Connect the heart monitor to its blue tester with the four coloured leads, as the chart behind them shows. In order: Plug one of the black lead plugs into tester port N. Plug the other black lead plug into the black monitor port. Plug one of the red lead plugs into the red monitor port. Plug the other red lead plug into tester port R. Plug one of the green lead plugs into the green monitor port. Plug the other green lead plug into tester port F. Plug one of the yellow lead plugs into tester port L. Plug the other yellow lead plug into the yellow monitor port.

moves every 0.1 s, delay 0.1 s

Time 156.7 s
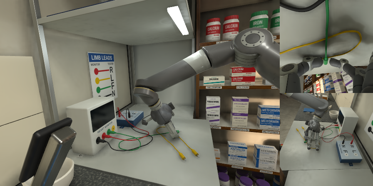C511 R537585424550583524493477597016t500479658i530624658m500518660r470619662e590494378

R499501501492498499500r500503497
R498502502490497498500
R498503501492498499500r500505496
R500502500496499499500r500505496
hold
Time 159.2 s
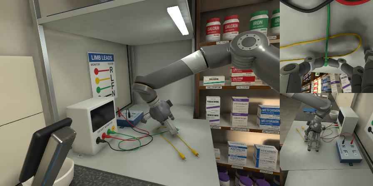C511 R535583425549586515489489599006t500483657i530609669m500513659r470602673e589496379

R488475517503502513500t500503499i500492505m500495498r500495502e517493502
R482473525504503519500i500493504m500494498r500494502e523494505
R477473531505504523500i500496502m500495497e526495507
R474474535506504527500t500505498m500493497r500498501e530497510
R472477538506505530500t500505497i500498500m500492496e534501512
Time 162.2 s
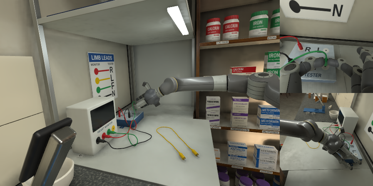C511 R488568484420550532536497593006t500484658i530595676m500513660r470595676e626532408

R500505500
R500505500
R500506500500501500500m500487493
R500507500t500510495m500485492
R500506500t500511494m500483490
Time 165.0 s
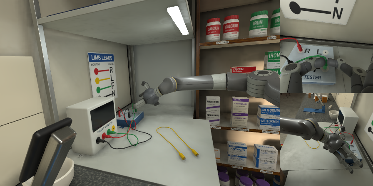C511 R487566484420549535536494593002t500486658i530625657m500511660r470624657e625529407

Rt500503498i500499501m500494497r500499500
R501502500t500510494i500496503m500484490r500495505
R501504500t500515489i500492507m500475482r500493506
R501507501t500517488m500473480r500492506e501507502
R500510501i500492506m500474482r500492506
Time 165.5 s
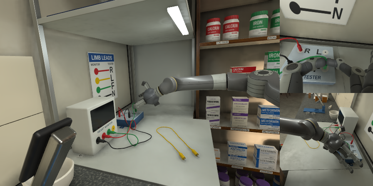C511 R487566484420549535536494593000t500488657i530621660m500509659r470620661e625529407

R500514501t500513492i500492506m500478486r500492506
R499516501t500510494m500483490r500492505
R499518501t500508496i500494504m500486493r500492505
R499520502t500506497i500497502m500489495r500496503
R499521502t500504498i500499500m500492497r500501500
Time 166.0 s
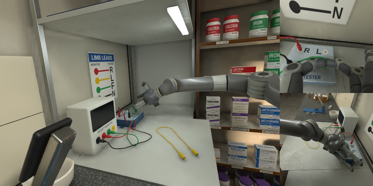C511 R487567484420548535537493593000t500490656i530611668m500507658r470608670e625531407

R499522502t500501500i500502499m500496499r500504498
R499523502i500504497m500497500r500506496
R499521502i500504497r500506496
R500510501t500501500i500505496m500497500r500507495
R501502500t500496501i500509493m500503501r500509493
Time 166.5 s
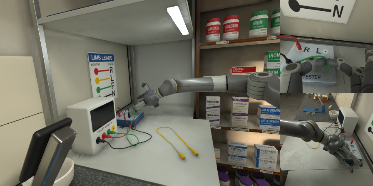C511 R487568484420549535537493593000t500487657i530612667m500510659r470612667e625531407

R500499500t500494501i500511491m500507501r500508493
R500497500t500494501m500508501r500507494
Rr500505495
Rm500503500
Rt500499500
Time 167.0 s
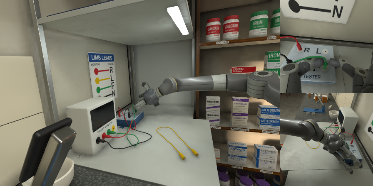C511 R487567484420550535537494593013t500481658i530624657m500517660r470623658e625530407

hold
Rt500496500m500503500
R504499498t500494500m500506500
R508497496t500494500m500505500
R512493495
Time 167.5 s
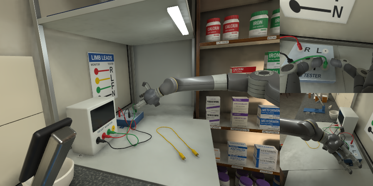C511 R488567484420549535537494593021t500477658i530624657m500522660r470624657e626530407

R515489493499500499500
R518484488497500498500e517487495
R519481482495501497500
R518481475490502495500
R517483467485503493500
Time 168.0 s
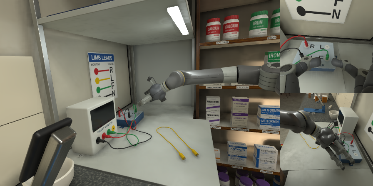C511 R498559477423554533538498592026t500474658i530624657m500523660r470624657e635522404

R517490459481505490500e504469484
R516496453478506488500
R516501449477508486500
R516504448477509485500
R516506448477509484500e487478486
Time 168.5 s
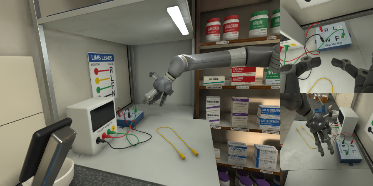C511 R508556452439578516552523582026t500474658i530624657m500523660r470624657e637504395

R515507449477510484500e485483489
R515508449478511483500e482483488
R515509448479511482500e480484489
R515509448481511481500e479487490
R515510449481511480500e478491492
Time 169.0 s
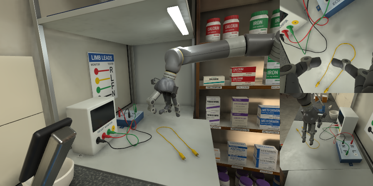C511 R517561423467594491576532557026t500474658i530624657m500523660r470624657e630493387

R515511449482511480500e478493494
R515513449483512479500e479496495
R515514450485512479500e478499497
R514516451486511479500e479501499
R512516457488509481500e480503502
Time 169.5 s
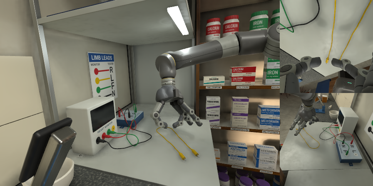C511 R527568394499594466595512529026t500474658i530624657m500523660r470624657e620489383

R510516464490507483500e483506504
R508514473492505487500
R506511482495504491500
R503506491
R501502497499500499500
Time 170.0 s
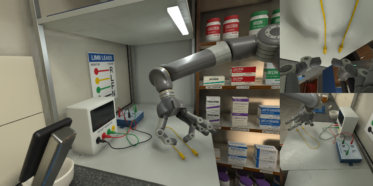C511 R532575379517587453598491517026t500474658i530624657m500523660r470624657e613491384

hold
hold
R500505499t500502500
R500511498t500501500m500499500
R500515498500499500500
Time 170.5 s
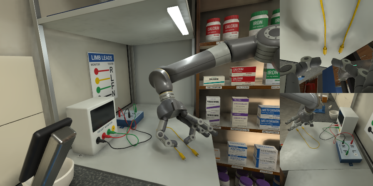C511 R532577378517586452598490518025t500475658i530624657m500523660r470624657e612491384

R501517498
R501516499e500507506
R500513499e500507506
R500509500
R500506500
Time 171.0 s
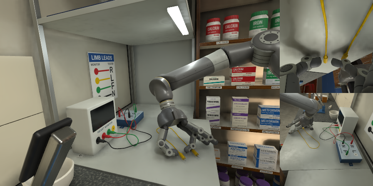C511 R533585377518586452598490519024t500475658i530624657m500523660r470624657e611495387

R500503500
hold
Rt500500501
Rt500503501m500496500
Rt500504501m500495500
hold
Rt500504500m500495500
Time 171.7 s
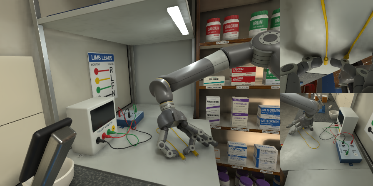C511 R532586377517586452598491519017t500478658i530624657m500519660r470624657e611495387

Rm500495500
Rt500503500m500495500
Rt500503500m500495500
Rt500503500m500495500
Rt500504500m500500501
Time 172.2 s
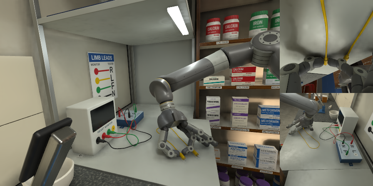C511 R533586377517586452598491519007t500482658i530624657m500513660r470624657e611495387

Rt500501499i500499501m500496498r500499502
Ri500495505m500495497r500497503
Rt500502499i500493506m500493497r500495505
Ri500493506m500494497r500493506
Ri500496503r500494505
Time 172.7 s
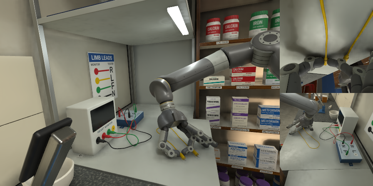C511 R533587377517586452598490519006t500483657i530620661m500512660r470622660e611495387

Rt500504499i500495504m500494497r500497503
Rt500504498i500495504m500493496r500496503
R500498500500500500500t500505498i500493505m500492496r500497502
R500495500500499499500
R500490501501497497500t500506497i500493505m500490495r500501499
